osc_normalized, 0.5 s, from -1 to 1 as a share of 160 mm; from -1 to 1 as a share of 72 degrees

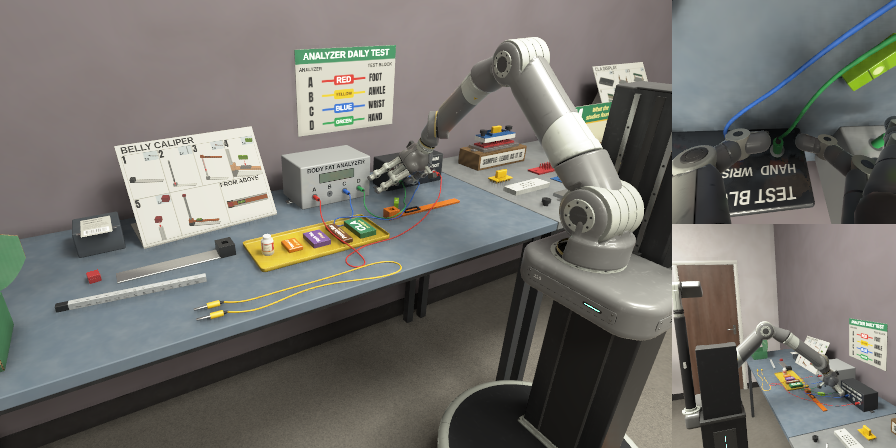R 6 -745 38, 11 -50 -86, 99 3 11, 29, tips 0 -28 157, 30 125 156, 0 24 160, -30 124 157. Base. Camera 933 466 604, -43 -79 -43, -88 48 -1

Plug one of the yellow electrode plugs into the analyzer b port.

[0.380, 0.283, 0.288, 0.001, 0.045, 0.083, 0.64, 0.000, 0.046, -0.009, 0.000, 0.000, 0.000, 0.000, 0.000, 0.000, 0.000, 0.000, 0.000, -0.002, 0.000, -0.002]
